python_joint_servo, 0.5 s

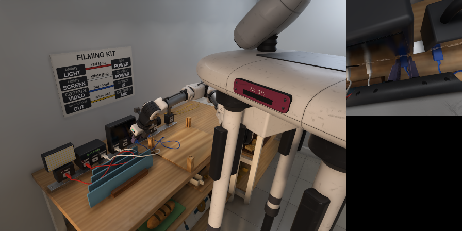R joints 23 99 -90 131 65 -79 88, 606 301 60, 46 25 -86, 42 -90 -3, 19. Torso joints 549. Base. Camera -280 520 606, 82 -40 -42, -43 -90 1
arm.servo_j([0.398, 1.731, -1.577, 2.287, 1.143, -1.382, 1.536])
arm.gripper.move(0.019)
torso.move(0.549)
base.move(0.000, 0.000, 0.000)

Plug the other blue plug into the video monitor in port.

arm.servo_j([0.400, 1.731, -1.577, 2.289, 1.145, -1.384, 1.538])
arm.gripper.move(0.036)
